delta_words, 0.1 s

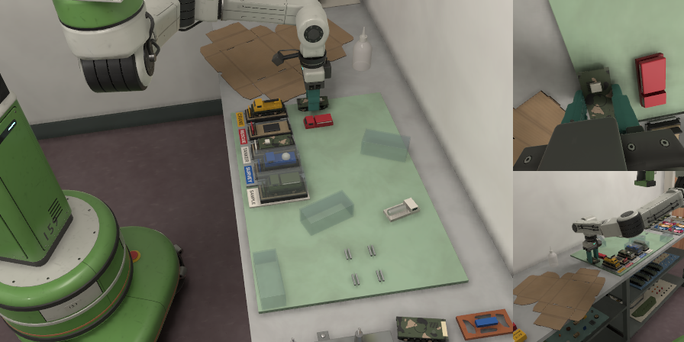R 81 906 1148, 0 100 0, 5 0 -100, 38. Base. Camera 935, -6 71 70, 100 8 0

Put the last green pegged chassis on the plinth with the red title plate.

R left 3 up 15 near 2 cw 4 close 9 B500500500
